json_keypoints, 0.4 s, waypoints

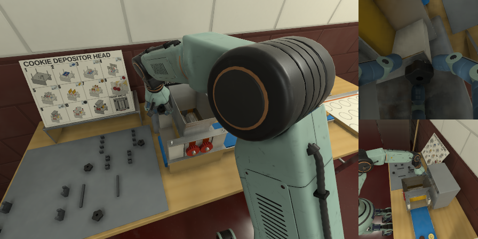R 565 115 999, 28 -12 -95, 81 55 17, 41, tips 0 -30 145, 24 14 145, -24 14 145. Base. Camera 56 186 1437, 68 -21 -70, -29 -96 0
{"arm": {"points": [531.2, 129.3, 1112.6, 540.7, 97.7, 993.3, 590.1, 131.4, 1003.8], "thumb": [0.0, -30.0, 145.3], "index": [23.5, 13.5, 145.1], "middle": [-24.4, 13.9, 144.9]}, "base": [0.0, 0.0, 0.000]}

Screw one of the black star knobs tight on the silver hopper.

{"arm": {"points": [530.8, 129.6, 1110.9, 539.3, 97.5, 991.3, 591.2, 133.1, 1002.5], "thumb": [0.0, -27.5, 146.5], "index": [23.4, 13.7, 146.3], "middle": [-24.6, 14.5, 146.6]}, "base": [-0.1, 0.2, 0.000]}
